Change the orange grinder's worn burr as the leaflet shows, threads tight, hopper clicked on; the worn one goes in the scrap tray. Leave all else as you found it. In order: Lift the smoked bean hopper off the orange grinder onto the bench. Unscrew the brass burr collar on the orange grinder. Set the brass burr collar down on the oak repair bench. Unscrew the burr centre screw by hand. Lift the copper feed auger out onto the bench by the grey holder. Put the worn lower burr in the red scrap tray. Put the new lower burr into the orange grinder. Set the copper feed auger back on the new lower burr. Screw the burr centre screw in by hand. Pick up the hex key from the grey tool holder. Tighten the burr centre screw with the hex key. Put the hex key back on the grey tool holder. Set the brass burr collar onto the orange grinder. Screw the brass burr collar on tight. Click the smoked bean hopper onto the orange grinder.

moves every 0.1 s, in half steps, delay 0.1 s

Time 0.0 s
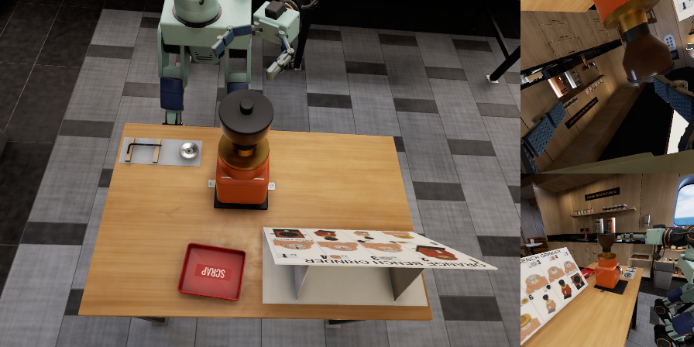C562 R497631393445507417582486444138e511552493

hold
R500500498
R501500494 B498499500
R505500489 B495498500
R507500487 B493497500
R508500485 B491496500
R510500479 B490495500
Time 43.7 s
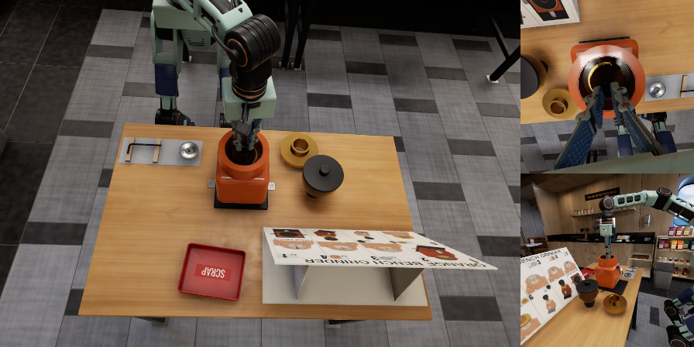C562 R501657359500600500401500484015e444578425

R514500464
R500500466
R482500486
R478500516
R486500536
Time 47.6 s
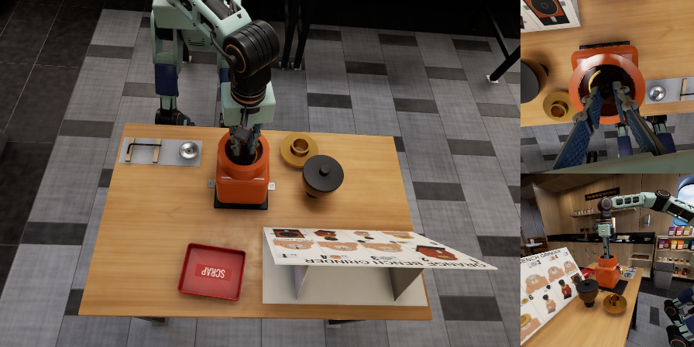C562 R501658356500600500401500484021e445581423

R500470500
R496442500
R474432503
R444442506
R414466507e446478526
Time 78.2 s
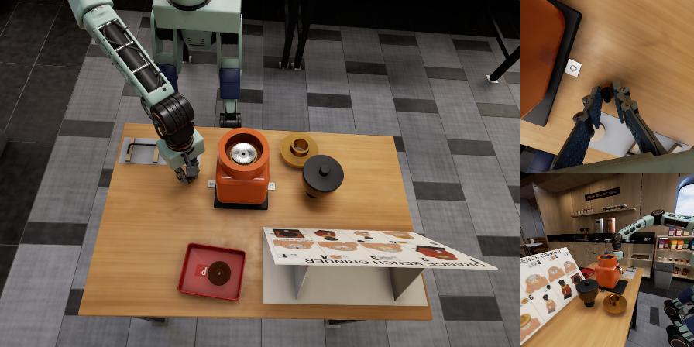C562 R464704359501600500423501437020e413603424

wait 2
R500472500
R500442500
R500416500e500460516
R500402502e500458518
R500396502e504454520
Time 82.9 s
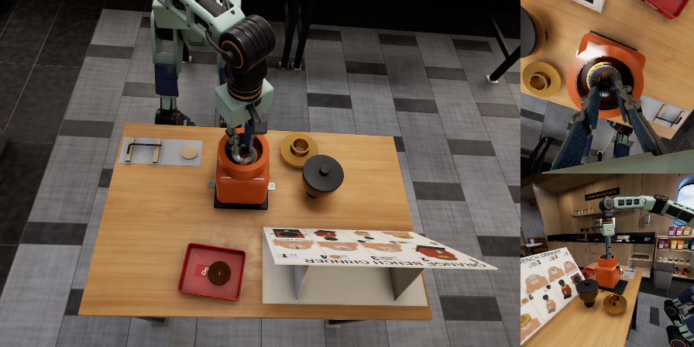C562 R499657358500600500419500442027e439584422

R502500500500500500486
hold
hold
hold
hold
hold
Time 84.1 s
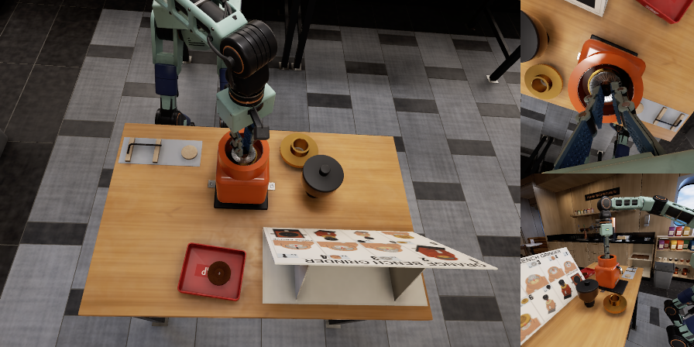C562 R502657354501600501419501441014e445587420

R505500528
R486500536
R476498523e465492510
R478498498
R495502472
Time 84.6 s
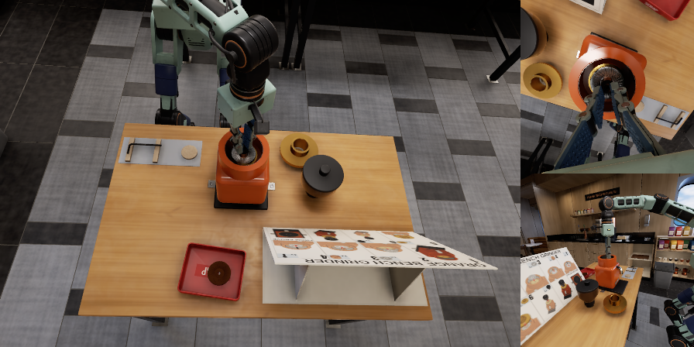C562 R500657358500600500419500442013e440584422

R514502464
R524502477
R522502502
R505500528
R484500538
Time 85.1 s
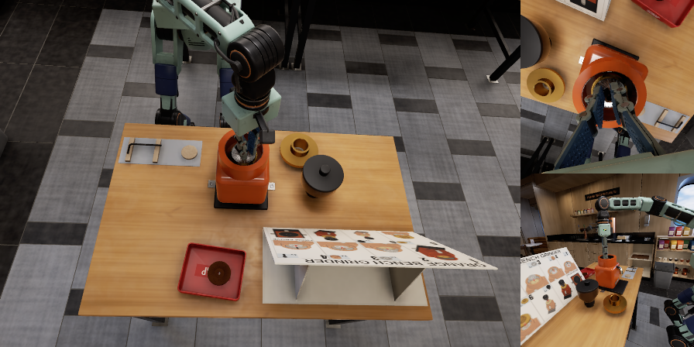C562 R503657354500600500419500442014e445587420

R477498525
R478498498e482506502
R493500475e511522487
R514502464
R524502477
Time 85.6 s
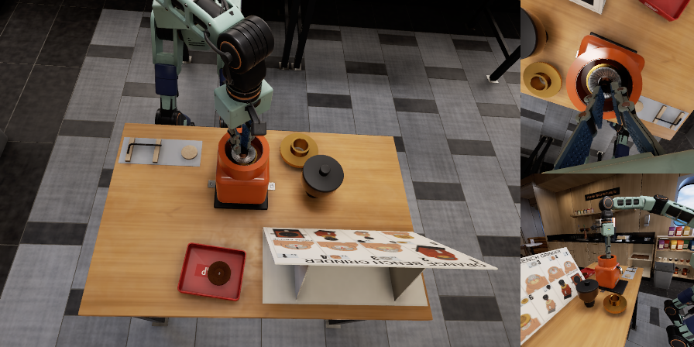C562 R500657357501600501419501441015e440586421

R523502504
R505500528
R484500536
R476498523
R478498498
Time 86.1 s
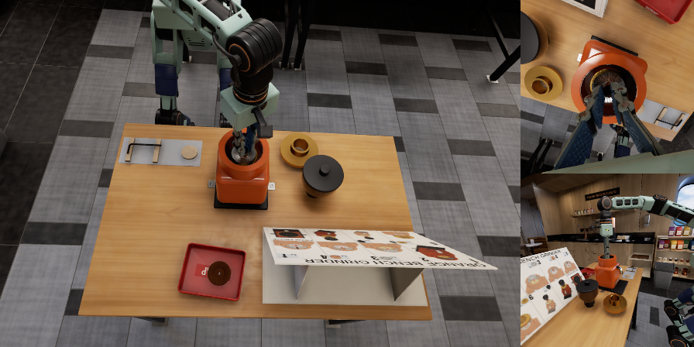C562 R500657358500600499419499442014e440584422

R497500472
R516502464
R524502477
R523504504
R505502528e481490508
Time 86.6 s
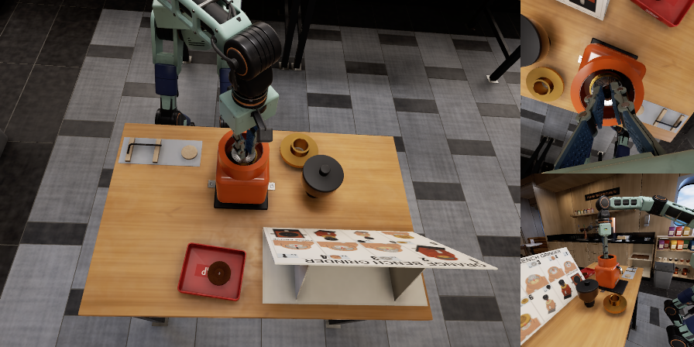C562 R502657354500600501419500442013e445587420

R484500538e459484514
R476500523e465490512
R479498496e488504501
R495500472e515518488
R514502464
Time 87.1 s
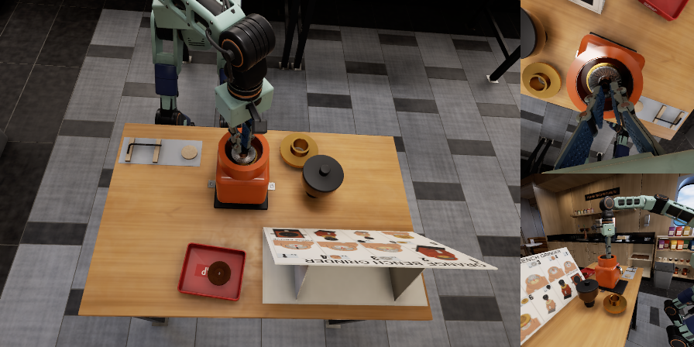C562 R499657357500600500419501441015e440586421

R524502477
R522504502
R503500528
R484500538
R476498523
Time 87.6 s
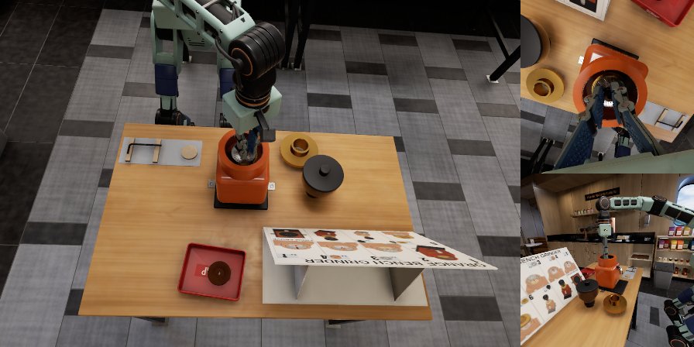C562 R502657355500600500419499442014e443586420

R477498496
R495500472
R514502464
R519502472
R515502492
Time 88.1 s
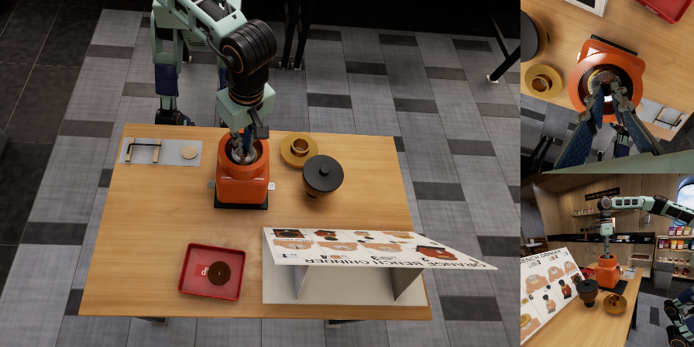C562 R501657355501600501419501441014e443586420

hold
hold
hold
R506502503e496506498
R509500511
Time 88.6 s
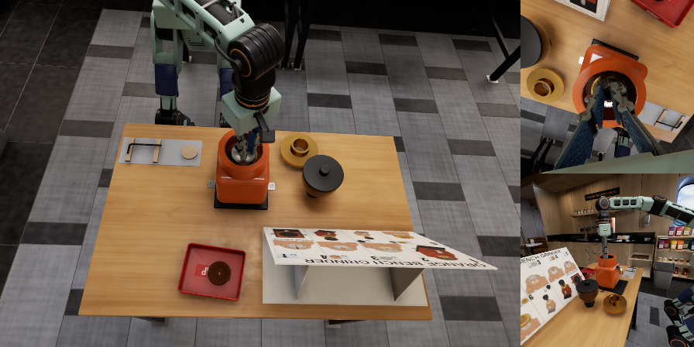C562 R503657354500600500419500442013e445586420

R499502524
R486500536
R485500528
R489502511
R496502500
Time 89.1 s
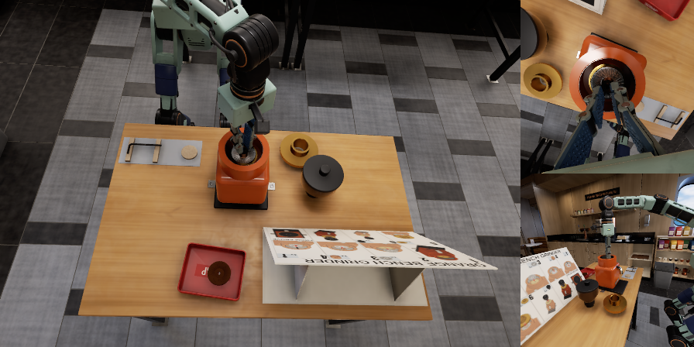C562 R500657358500600499419500442013e439584422

hold
R500500500
hold
R500500498
R505500491
R510500485500494500500
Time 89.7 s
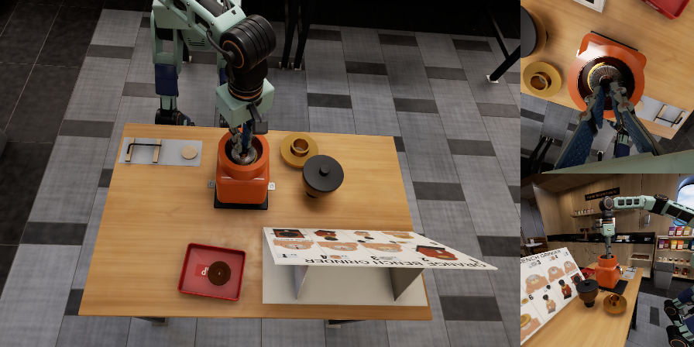C562 R500657358500600500419500442013e440584422

R509500489500464500500
R502502496500432500500e497516492
R500500498500416500500
R500500498500416500500
R500500500500416500500e491516493
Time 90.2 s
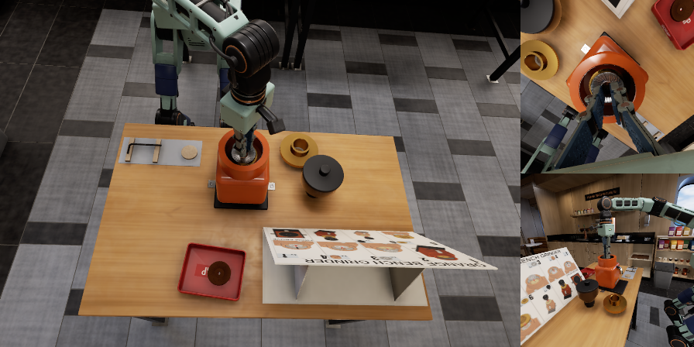C562 R501657356500600500450500413013e441588420

R498502502500422500500
R500500500500450500500
hold
hold
R498500500500500500487
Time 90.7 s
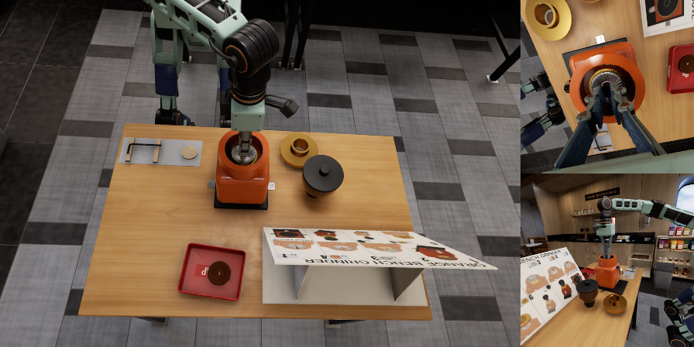C562 R501657356500600500502500400013e440590419

R500500500
R500500500
hold
R500500500500508500500
R500500500500546500500e502496502
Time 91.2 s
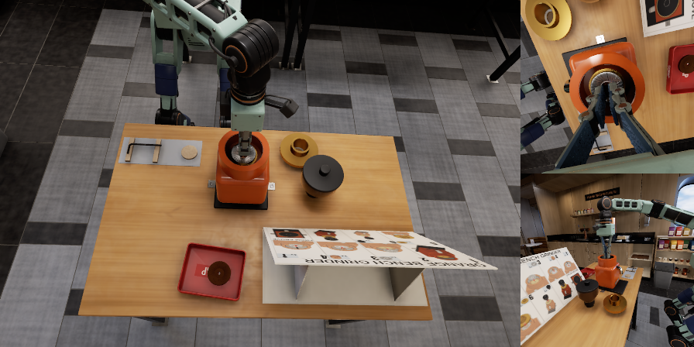C562 R501657356500600500501500400008e440590419

R500500500500586500500
R500500500500606500500e507484507
R500500500498600500510
R500500500498564500508
R500502500500524500500
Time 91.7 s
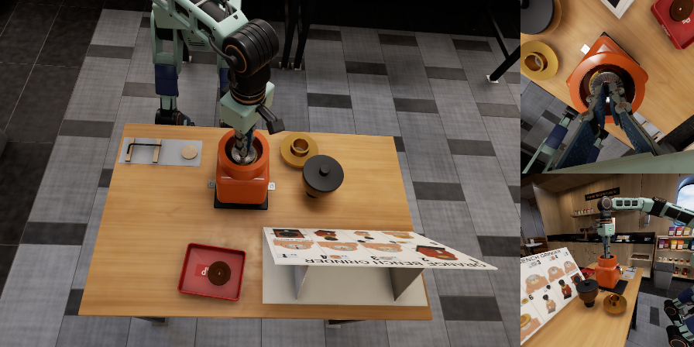C562 R501657356500600499431500427012e441586421

hold
hold
hold
hold
R500500500500496500500
R500500500500478500500
